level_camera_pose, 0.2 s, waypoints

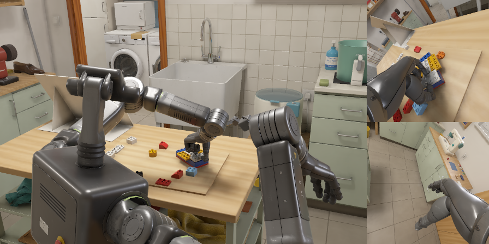R 235 455 687, 0 100 0, 87 0 49, 96, tips 15 -12 123, 21 106 124, 4 106 125, -13 107 122, -28 104 102. L 40 649 1287, -6 100 7, 56 9 -83, 16, tips 17 -25 107, 17 -67 108, 6 -45 63, -10 -43 56, -22 -42 51. Base. Camera 687, -1 36 93, 100 3 0
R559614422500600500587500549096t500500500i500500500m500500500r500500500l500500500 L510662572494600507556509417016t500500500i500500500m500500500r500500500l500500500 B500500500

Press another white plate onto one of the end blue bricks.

L510662572494600507556509417001t500497499i501504499
